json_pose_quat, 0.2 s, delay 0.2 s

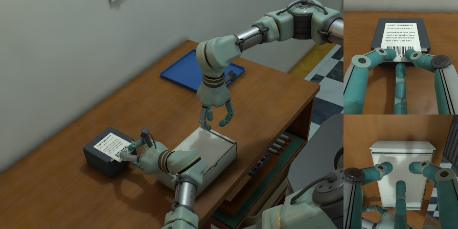R 526 -86 128, 3 0 -100, -85 53 -3, 30, tips 0 -23 146, 20 12 147, -20 12 146. L 679 124 83, 94 2 -34, 19 -86 47, 18, tips 0 16 147, 15 -9 147, -15 -9 147. Base. Camera -29 674 963, 53 -55 -65, -77 -63 -9
{"right": {"position": [0.526, -0.086, 0.128], "rotation": [0.014, -0.487, 0.873, -0.009], "gripper": 0.030, "thumb": [0.000, -0.023, 0.146], "index": [0.020, 0.012, 0.147], "middle": [-0.020, 0.012, 0.146]}, "left": {"position": [0.679, 0.124, 0.083], "rotation": [0.141, 0.788, 0.221, 0.557], "gripper": 0.018, "thumb": [0.000, 0.016, 0.147], "index": [0.015, -0.009, 0.147], "middle": [-0.015, -0.009, 0.147]}, "base": [0.000, 0.000, 0.000]}

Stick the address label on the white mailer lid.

{"right": {"rotation": [0.014, -0.487, 0.873, -0.010]}, "left": {"position": [0.692, 0.124, 0.081], "rotation": [0.141, 0.788, 0.220, 0.557], "gripper": 0.013, "thumb": [0.000, 0.015, 0.147], "index": [0.013, -0.007, 0.147], "middle": [-0.012, -0.008, 0.147]}}
